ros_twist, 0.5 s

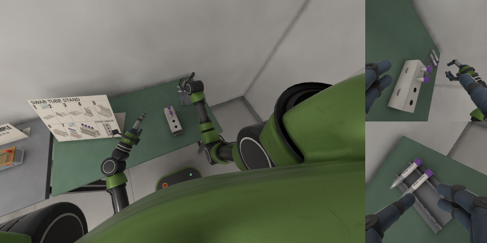R 652 -284 136, 45 -35 -82, -77 -61 -16, 29, tips 0 -24 145, 12 22 146, -12 23 146. L 443 75 225, 75 -48 -45, 17 -52 84, 93, tips 0 56 146, 12 -55 146, -12 -54 147. Base. Camera 90 -23 832, 42 -16 -89, -36 -93 0

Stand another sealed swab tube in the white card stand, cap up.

right_twist: {linear: {x: 0.086, y: -0.084, z: -0.091}, angular: {x: 0.46, y: 0.52, z: -0.77}}
right_gripper: {position: 0.029}
right_thumb: {thumb_x: 0.000, thumb_y: 0.000, thumb_z: 0.000}
right_index: {index_x: 0.000, index_y: 0.000, index_z: 0.000}
right_middle: {middle_x: 0.000, middle_y: 0.000, middle_z: 0.000}
left_twist: {linear: {x: 0.000, y: 0.000, z: 0.000}, angular: {x: 0.00, y: 0.00, z: 0.00}}
left_gripper: {position: 0.093}
left_thumb: {thumb_x: 0.000, thumb_y: 0.000, thumb_z: 0.000}
left_index: {index_x: 0.000, index_y: 0.000, index_z: 0.000}
left_middle: {middle_x: 0.000, middle_y: 0.000, middle_z: 0.000}
cmd_vel: {linear: {x: 0.000, y: 0.000}, angular: {z: 0.000}}
